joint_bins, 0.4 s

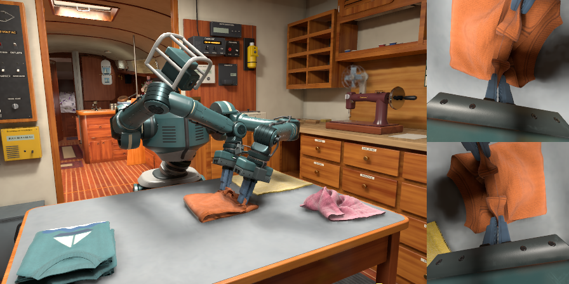R joints 113 -12 -112 92 -76 85 94, 374 57 842, 20 -33 -92, -1 -94 34, 5. L joints 85 29 -84 85 100 -78 -126, 505 55 842, -6 -35 -93, -2 94 -35, 6. Torso joints 268. Base. Camera 1260 -385 1165, -90 41 -16, 42 91 -2

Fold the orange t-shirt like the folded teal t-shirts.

128 131 128 131 127 126 129 46 129 127 127 128 127 127 130 36 128 128 128 128
